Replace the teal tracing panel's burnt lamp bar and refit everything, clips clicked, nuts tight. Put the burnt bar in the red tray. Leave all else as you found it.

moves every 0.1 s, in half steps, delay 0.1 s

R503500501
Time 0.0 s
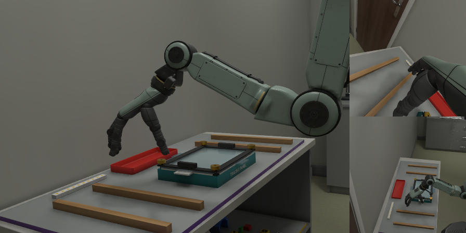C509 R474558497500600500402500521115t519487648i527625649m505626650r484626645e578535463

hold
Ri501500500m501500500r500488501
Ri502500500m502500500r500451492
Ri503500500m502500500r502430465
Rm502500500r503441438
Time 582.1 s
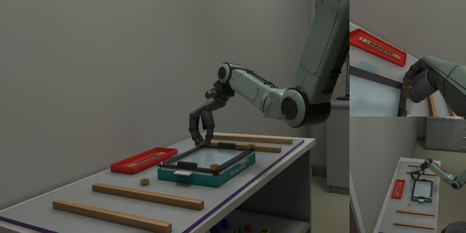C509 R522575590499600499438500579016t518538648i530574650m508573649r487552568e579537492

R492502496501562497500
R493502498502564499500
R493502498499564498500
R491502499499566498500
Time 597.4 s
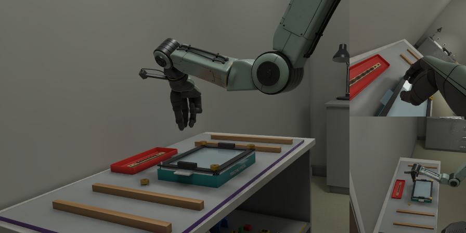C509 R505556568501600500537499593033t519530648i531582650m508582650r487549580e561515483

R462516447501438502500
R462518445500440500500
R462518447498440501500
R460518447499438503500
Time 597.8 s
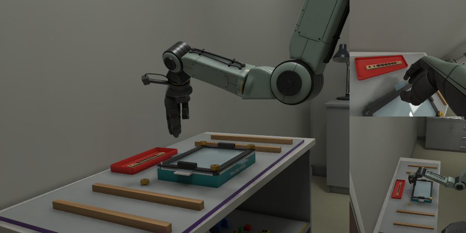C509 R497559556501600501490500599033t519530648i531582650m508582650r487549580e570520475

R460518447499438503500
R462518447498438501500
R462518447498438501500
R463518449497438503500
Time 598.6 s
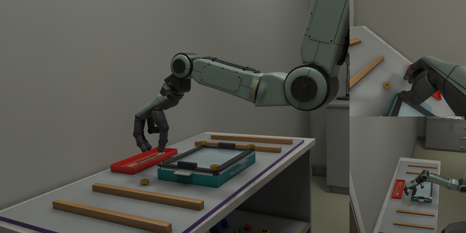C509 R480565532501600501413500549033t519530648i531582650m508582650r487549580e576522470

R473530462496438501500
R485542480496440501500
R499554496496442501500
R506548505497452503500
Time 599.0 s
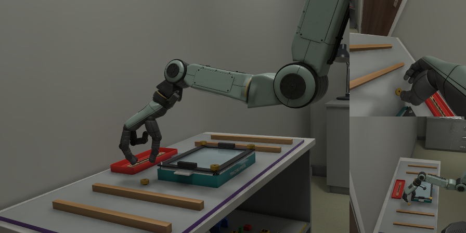C509 R473572523501600501400501504033t519530648i531582650m508582650r487549580e572521475

R507534508497468503500
R506518506498484501500
hold
hold
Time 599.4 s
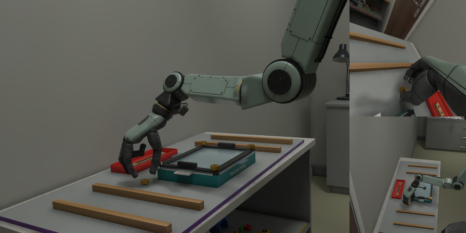C509 R473580524500600500402500478033t519530648i531582650m508582650r487549580e568518480

hold
hold
hold
R500502500
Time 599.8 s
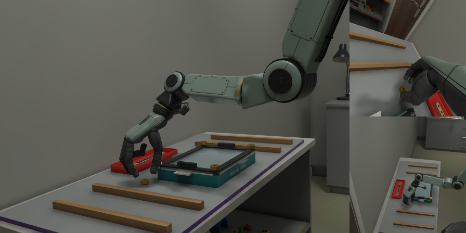C509 R474579524500600500402500478033t519530648i531582650m508582650r487549580e568518480

R503502501
hold
hold
hold
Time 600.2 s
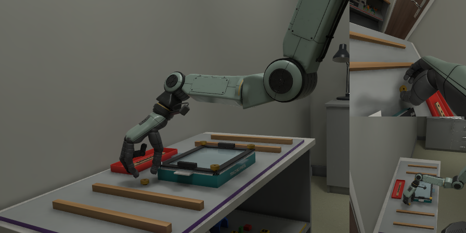C509 R474580524500600500402500478033t519530648i531582650m508582650r487549580e568518480

R499516504t500501500
R499532511t501506499i500497499m500497499r500500498
R499536509t500501500i500499500m500499500r500499500
R499528504t501507499i500497499m500497499r500500498
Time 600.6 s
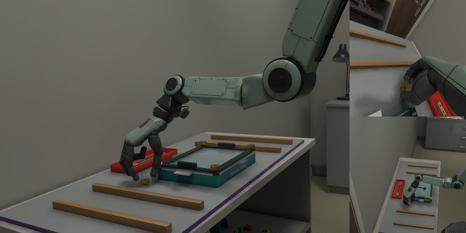C509 R474583525501600500402501478031t519531648i531582650m508582649r487549580e567518481

R503516501t500498501i500501501m500501501r500500501
R503506501
Rt499496501
Rt499496500
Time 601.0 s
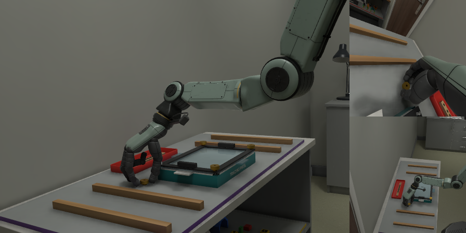C509 R473586525500600500402500478028t520534648i531581650m508581650r487548579e566518481

Rt500501500i500498500m500498500
Rt500505500i500495500m500494500
Rt500510500i500491500m500491500
Rt500510500
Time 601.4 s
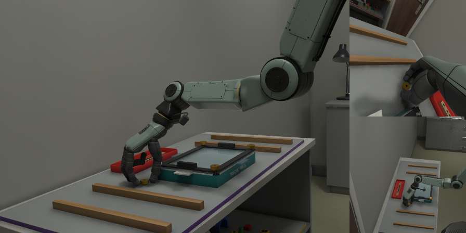C509 R473586525500600500402500478027t520533649i531580650m508579650r487548580e566518481

Rt500504500i500493500m500494500
Rt500503499i499497499m500497499
Rt501510497i499494498m500495497r500500497
Rt502517494i498492496m500492495r500500496
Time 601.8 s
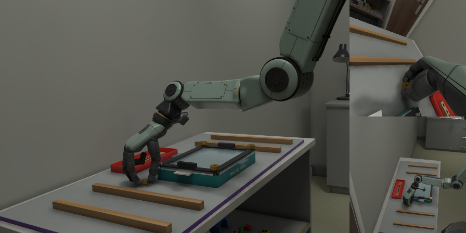C509 R473586525500600500402500478018t520537649i531574651m508574651r487548580e566518482

R505502503500498500500t502519494i499491497
R503486501500494500500t502519494i498491497m500491497r500500497
R503468501498488501500r500500497
R503458503498472501500i498490497r500500497
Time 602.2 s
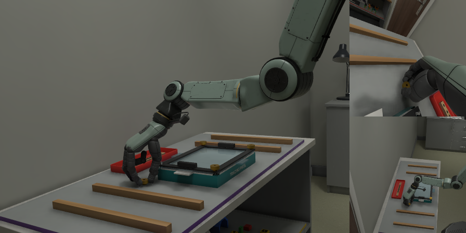C509 R473585525500600500403501476015t520539648i531574650m508573649r487549576e567518482

R503456503500454500500t501518494r500500497
R501454504500444500500m499491496r500501497
R502456506498442501500
R512466513497442499500r500501497
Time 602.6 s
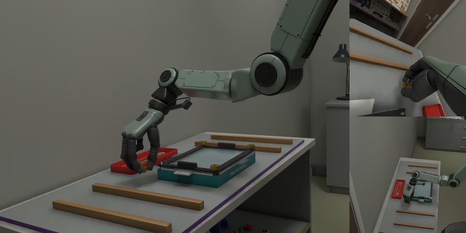C509 R474576525500600501415500448015t520539648i531574650m508573650r487549572e561514488

R523480520499442498500
R529490526499442498500
R535498531497440499500r500502498
R537502532497442499500
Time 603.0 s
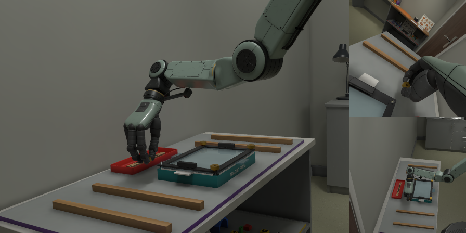C509 R477570528500600501445500416015t520539648i531573650m508573650r487550569e553505498

R535502531499446498500
R529504525500456500500
R519506515500470500500
R511504507501486497500
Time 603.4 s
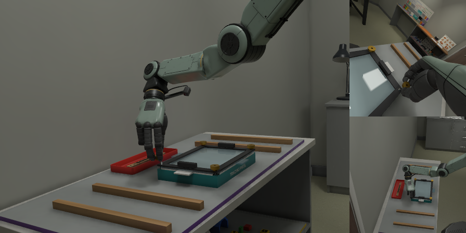C509 R484571535499600499482499402015t520539648i531573650m508573650r487552567e545495508

hold
hold
Rt500517494
hold
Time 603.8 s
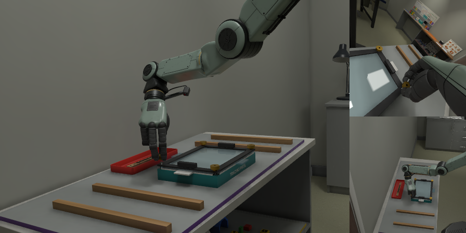C509 R486571536500600500488500401015t520539648i531573650m508573650r487552567e543492508

hold
R494504495
hold
hold
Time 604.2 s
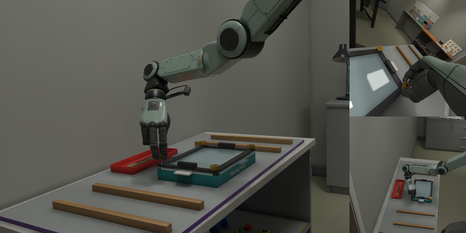C509 R486571536500600500488500401015t520539648i531573650m508573650r487552567e543493508

hold
R494508495
R494514495
R495516497
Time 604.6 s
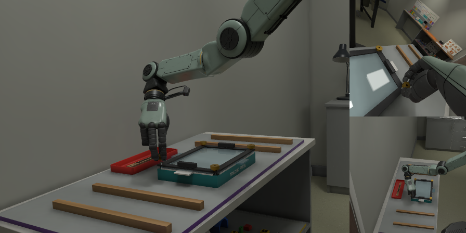C509 R486572536500600500488500401015t520539648i531573650m508573650r487552567e542492508

R498514501
R500512500
hold
hold
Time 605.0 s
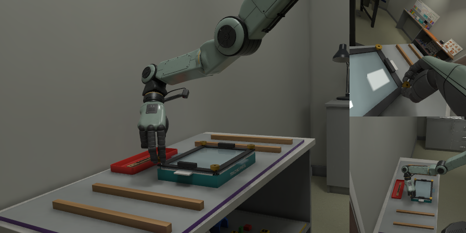C509 R485573535500600500488500401015t520540648i531573650m508573650r487552567e541491509

R500504500
R500500500
R500496500
R500492500
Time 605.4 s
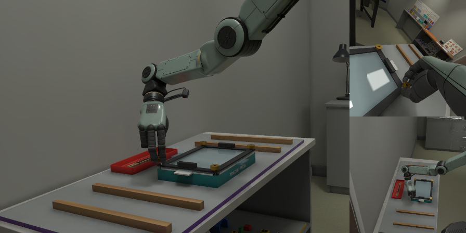C509 R485573535500600500488500401015t520539648i531573650m508573650r487552567e542491508

R499494498
hold
hold
Rt499517495
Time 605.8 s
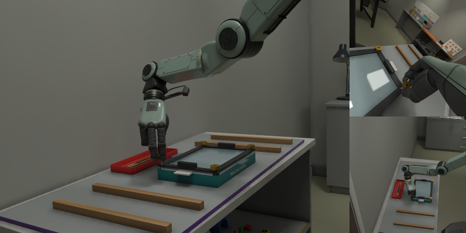C509 R486571535500600500488500401015t520539648i531573650m508573650r487552567e543492508

hold
R501506502
R501508504
R501510502
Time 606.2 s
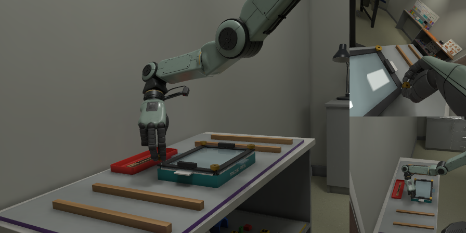C509 R486572536500600500488500401015t518539648i531573650m508573650r487552567e542492508

R500512500
R499512498
R497510499
Rt502518495
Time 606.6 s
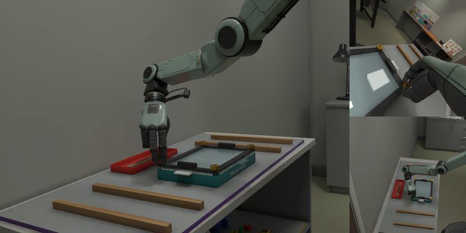C509 R486573536500600500488500401015t518539648i531573650m508573650r487552567e542491509

hold
hold
R497504499500506500500
R497504499500512500500
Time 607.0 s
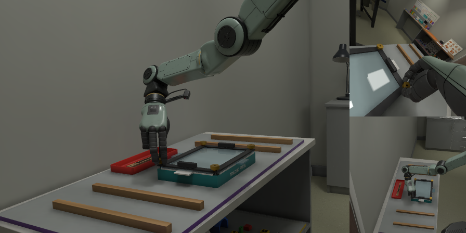C509 R486574536500600500488500401015t519539648i531573650m508573650r487552567e542491509

R497502499500522500500
R497504499500532500500
R497504497500546500500
R497504497500560500500
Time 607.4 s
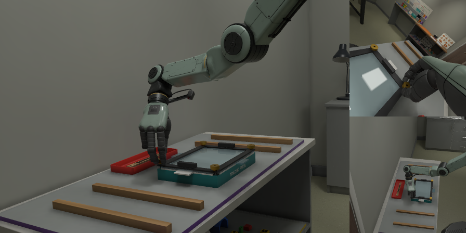C509 R486574536500600500472500404015t519539649i531573650m508573650r487552567e547496507

R497504497500572500500
R497504497502576499500
R497504497502578499500
R497504497501578502500
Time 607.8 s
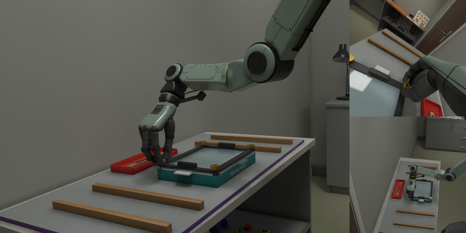C509 R486574536501600500428500431015t519539649i531573650m508573650r487552567e560510496

R496504495501578502500
R496504495502576499500
R495504497502572499500
R495504497500568500500
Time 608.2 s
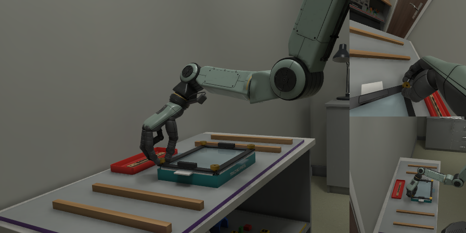C509 R486574536500600500401500483015t519539649i531573650m508573650r487552567e572519481

R497504497500564500500
R495504497502558499500
R495504497502556499500
R495504497502556499500
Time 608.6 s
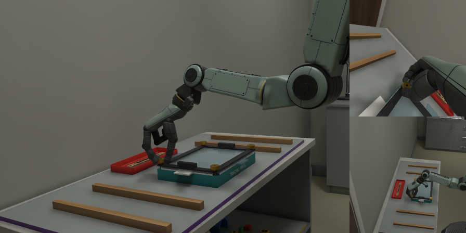C509 R486574535500600499405500531015t519539649i531572650m508573650r487552567e578523472

R496504499502554499500
R496504499499554498500
R495504497499554498500t503518494
R495504497501556497500
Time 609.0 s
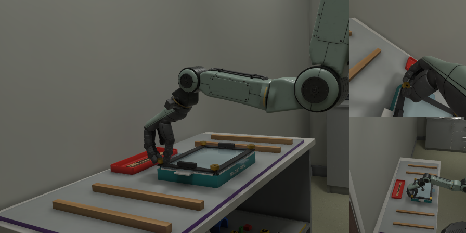C509 R486574535500600499426500568015t519539649i531572650m508573650r487552567e580524467

R496504499501556497500
R496504499499558498500
R496504499499562498500
R496504499501566497500
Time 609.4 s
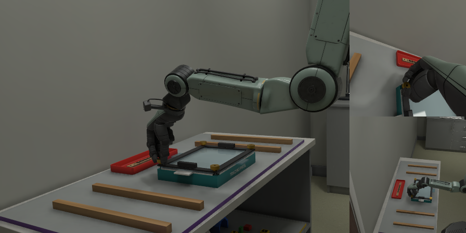C509 R486574535499600499462500592015t519539649i531572650m508573650r487552567e576523466

R496504499501572497500
R496504499499576498500
R496502501497576499500
R496502501497578497500
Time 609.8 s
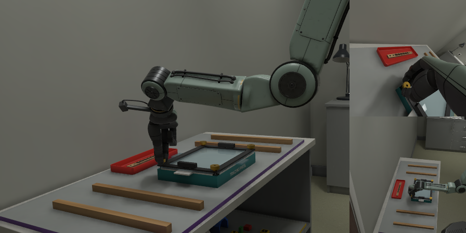C509 R486574535499600501514500599015t519539648i531572650m508573650r487552567e564519469

R496504501499580496500
R496502501499580496500
R498502501497576499500
R499502503497574499500
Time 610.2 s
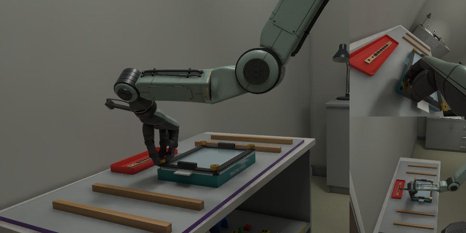C509 R485574535500600501568500573015t518540648i531573650m508574650r487552567e547510476

R499502504496570499500
R501502504496564499500
R503500501496550499500
R503500501496524501500
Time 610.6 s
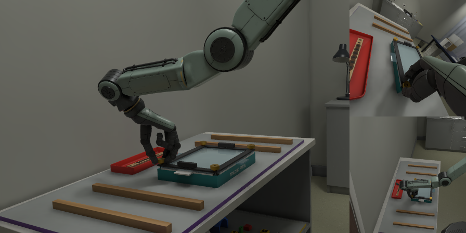C509 R485574535500600501596499529014t519541648i531574650m508575650r487552567e533497486

R503500501496506501500
hold
hold
R500502500t502509498i499494499m500494498
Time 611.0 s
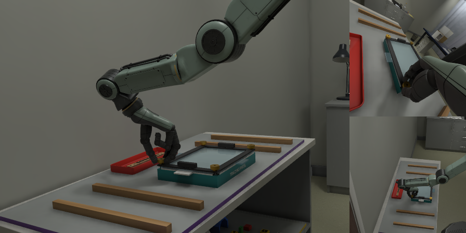C509 R485574536500600501598500518015t519540648i531574650m508574650r487552567e531494489

R500502500498498501500t500501500i500499500m500499500
R500502500498494501500t500499500i500501500m500501500
R500502500498490501500
R500500500498480501500t500499500i500501500m500501500
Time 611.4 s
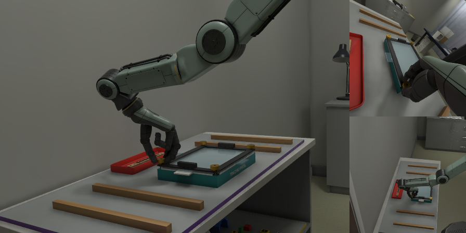C509 R485574536500600501598500520017t519539648i532575651m507576650r487552567e531494489

R503496501497468499500t500499500
R503494501499452498500t500495500i499504499m500503499
R502492499500440500500t500493500i499506499m501505499r500498505
R504490499500434500500i499505499m501505498r500498506
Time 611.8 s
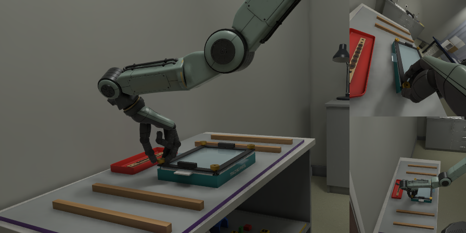C509 R485573536500600500591500543021t519538648i531577650m507579651r487552567e537501484

R504488499500430500500i500502500m501503499r500499506
R506492498500426500500t500498500m500500501r500499507
R506498498500422500500m500498501r500499506
R504502499500420500500r500499505
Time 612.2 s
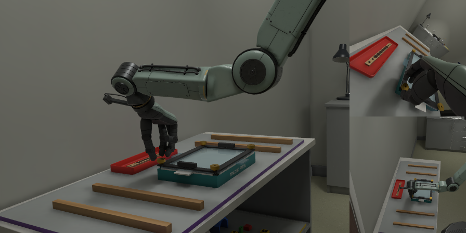C509 R485570535500600500557500582032t519532648i531582650m508583649r487550575e551513475

R504504501500420500500
R504504501500424500500
R506504500501428502500
R504504501499430503500
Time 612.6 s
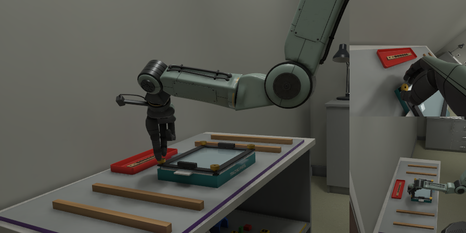C509 R485570535501600500500500600031t519531648i531582650m508581650r487549580e567521469

R504504501498434501500
R504504501498438501500
R504506501499440503500
R503504503499442503500
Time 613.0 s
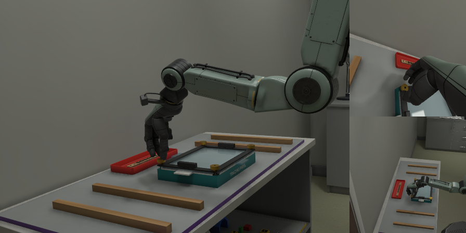C509 R485570535501600500452500588031t519531648i531582650m508581650r487549580e577523467

R505504503500444500500
R505502503500444500500
R503502501498444501500
R503502501498444501500
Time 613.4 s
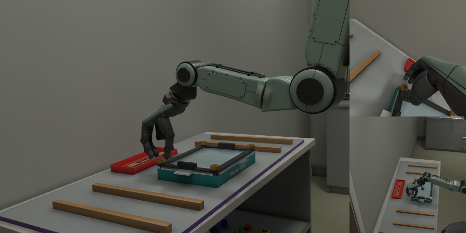C509 R485570535501600501419500559031t519531648i531582650m508581650r487549580e580524468

R503504503498442501500
R503504503498438501500
R503502501498434501500
R503502501497432499500
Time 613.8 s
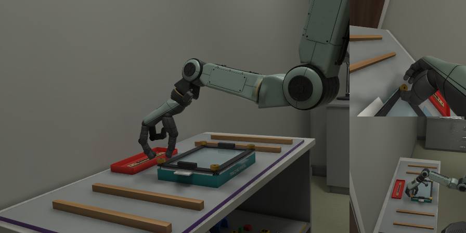C509 R486570535500600501402500517031t519531648i531582650m508581650r487549580e577522475

R501502502497430499500
R500502500497426499500
R500504500497422499500
R499504498497420499500
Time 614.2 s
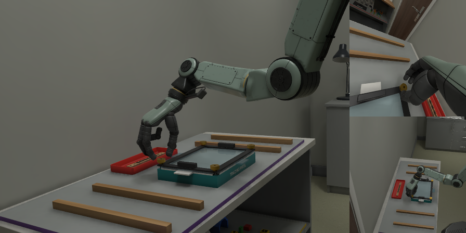C509 R486570536500600501407500464031t519531648i531582650m508581650r487549580e569517486

R497504499497422499500
R497508497499426498500
R494514494499430496500
R491516492499438496500
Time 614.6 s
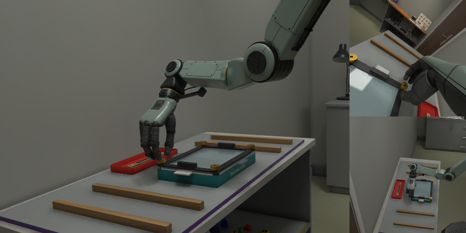C509 R487571537499600500442500418031t519531648i531582650m508581650r487549580e557507499

R491512492499448498500
R494512494501452497500
R497508499502466499500
R500502500500486500500
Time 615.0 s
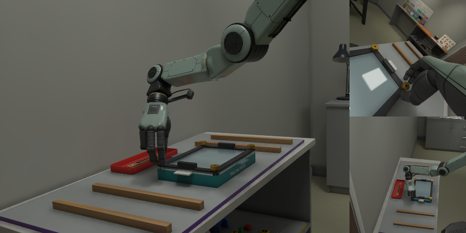C509 R486574536500600500482500402031t519531648i531582650m508581650r487549580e544494507

hold
hold
hold
hold
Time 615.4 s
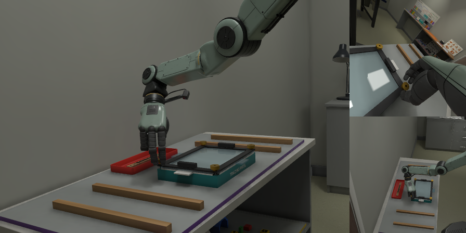C509 R486574535500600500488500401031t519531648i531582650m508581650r487549580e542491509

R503502503
R507502508
R509500510
hold
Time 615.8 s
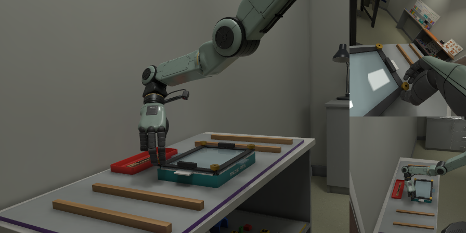C509 R486574536500600500488500401031t519531648i531582650m508581650r487549580e543491510

hold
R503502503
Rt500499500m500499500
R501502502500502500500t500503500i500496500m500496500
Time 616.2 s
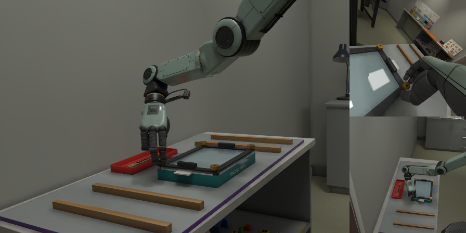C509 R486574536500600500488500401031t519531648i531582650m508581650r487549580e543491510

R501502502500504500500t501506500i500495500m500495500
R502502499500504500500t501509501i500495500m500495500
R502504499500504500500t500503501i500495500m500495500
R500504500500508500500t500503500i500495500m500500499
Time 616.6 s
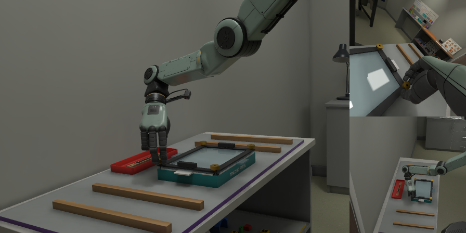C509 R486574536500600500486500401022t520536649i531577650m508577650r487549580e543492510

R500502500500514500500t500503499i499499500m500497499
R501502502500530500500t501510497i499497499m500494498r500500497
R500504500500550500500t501514496i499495498m499491497r500500496
R500504500500562500500t501511496m499492497
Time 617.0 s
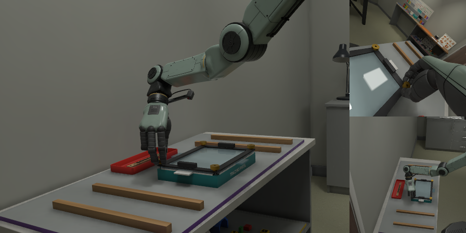C509 R486574536500600500473500404018t520539649i530575650m508577650r487549579e547496507

R500502500501568502500t501512496i499494498m499491497r500500497
R499502498503574501500t501514495i499493497m500490496r500500497
R499502498502578499500r500500497
R497502499500580500500r500500497
